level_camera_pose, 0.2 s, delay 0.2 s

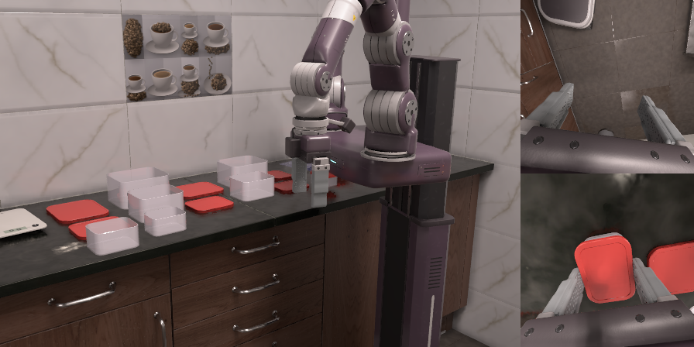R 237 513 2004, 0 100 0, -81 0 -59, 70. L 97 318 1066, 0 100 0, 29 0 -96, 94. Base. Camera 1411, 0 25 97, 100 0 0
R559628751500600500419500441070 L524579517500600500529500404094 B500500500

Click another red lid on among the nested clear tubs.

R555614749501600500422500438060
